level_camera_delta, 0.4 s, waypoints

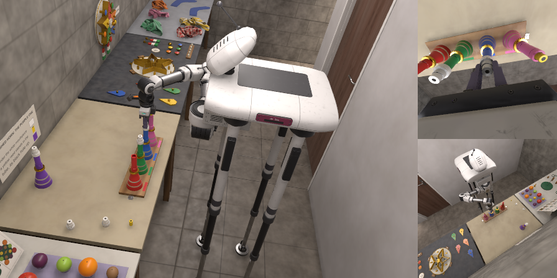R -184 1072 1369, 0 100 0, 6 0 100, 24. Base. Camera 1301, 8 63 77, 99 -12 0

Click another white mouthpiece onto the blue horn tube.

R500491500500501500490 B500500500
